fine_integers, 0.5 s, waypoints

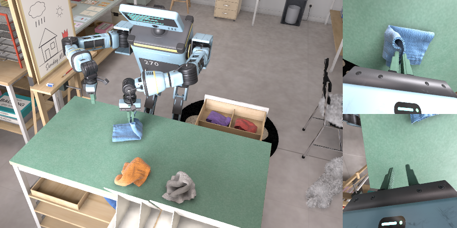R 508 -256 941, -1 0 -100, 94 35 -1, 31. L 558 -12 901, 5 3 -100, 35 -94 -1, 7. Base. Camera 1787 541 2019, -75 -20 -63, -29 96 4
50811,-25622,94143,-17835,-25808,105,3129,55831,-1221,90130,-30728,-5614,-796,734,0,0,0

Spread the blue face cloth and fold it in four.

50844,-25600,94124,-17838,-25802,72,3129,57696,-5264,86746,-30728,-5391,-1287,787,32,0,0
